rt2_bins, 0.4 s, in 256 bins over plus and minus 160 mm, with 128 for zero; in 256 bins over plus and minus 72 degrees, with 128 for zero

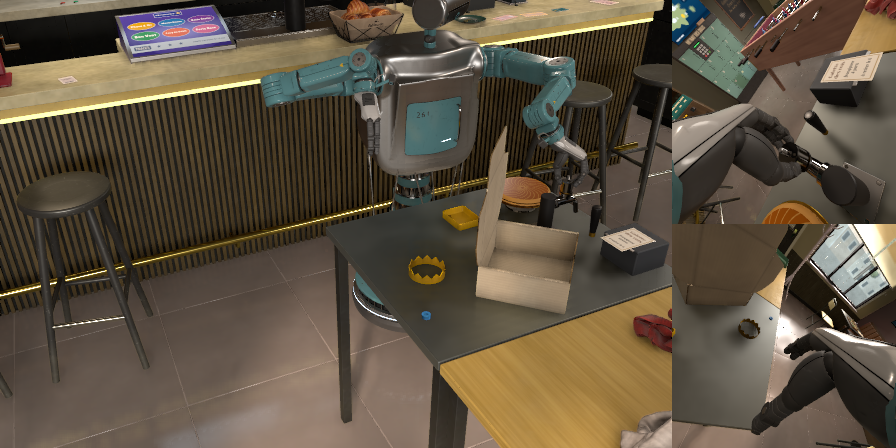R 426 -330 270, 0 0 -100, 97 -26 0, 96, tips 15 -12 123, 21 106 124, 4 106 125. L 633 190 146, 0 -1 -100, -40 -92 1, 26, tips 14 -25 124, 25 -66 125, 6 -66 125. Base. Camera 2015 -948 997, -82 26 -50, 32 95 -3

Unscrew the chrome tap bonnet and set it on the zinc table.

0 128 128 128 128 128 128 0 128 128 128 128 128 128 128 128 128 128 128 129 128 128 168 225 128 129 129 128 127 129 128 127 128 128 128 128
